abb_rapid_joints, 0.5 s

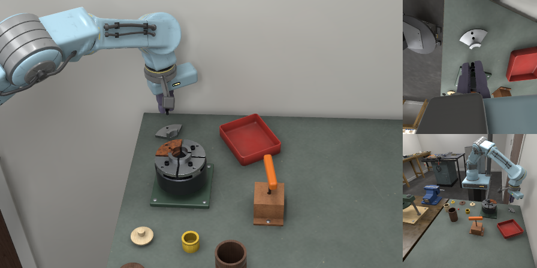R joints -24 55 31 72 -49 72 -82, 545 403 99, -1 0 -100, 86 50 -1, 9. Torso joints 583. Camera 784 -719 1058, -10 73 -68, 99 10 -5
MoveAbsJ [-23.8,54.8,31.2,72.4,-48.7,71.7,-81.9], vmax, fine, tool0;
g_MoveTo 8.8;
Set_torso [582.9];

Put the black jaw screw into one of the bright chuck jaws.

MoveAbsJ [-26.4,59.7,29.2,71.4,-48.2,66.2,-73.7], vmax, fine, tool0;
g_MoveTo 0.0;
